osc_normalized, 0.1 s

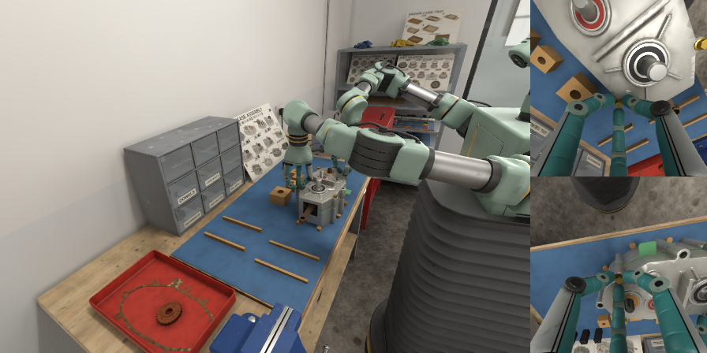R 459 -76 134, 0 0 -100, 79 62 0, 14, tips 0 -15 146, 13 7 147, -13 8 147. L 606 58 133, 0 0 -100, -93 37 0, 13, tips 0 14 147, 13 -7 147, -13 -8 147. Base. Camera 461 789 567, 30 -83 -47, -95 -31 -6

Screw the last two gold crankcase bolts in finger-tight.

[0.000, 0.000, 0.000, 0.000, 0.000, 0.000, 0.93, 0.000, 0.014, 0.000, 0.000, 0.000, 0.000, 0.009, -0.006, 0.000, 0.000, 0.000, 0.000, 0.000, 0.000, 0.000, 1.00, 0.000, -0.009, 0.000, -0.012, 0.007, 0.001, 0.012, 0.007, 0.001, 0.000, 0.000, 0.000]
